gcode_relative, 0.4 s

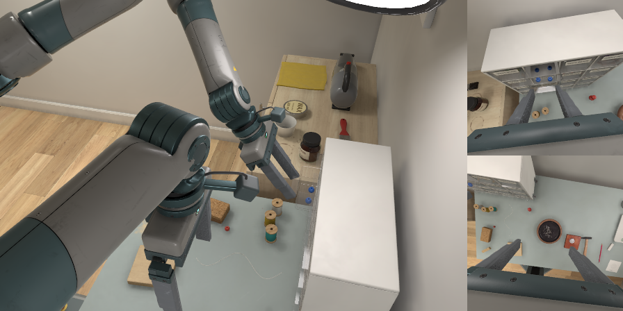R 602 -36 191, 0 0 -100, 0 -100 0, 128. L 719 328 34, 57 0 -82, 0 -100 0, 55. Camera 749 -330 726, -18 71 -68, 97 24 -1

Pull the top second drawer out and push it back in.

T1 G91 G1 X0.1 Y0.2 Z0.0
T2 G91 G1 X31.5 Y0.6 Z1.1 A0.0 B0.0 C0.0 S45.3
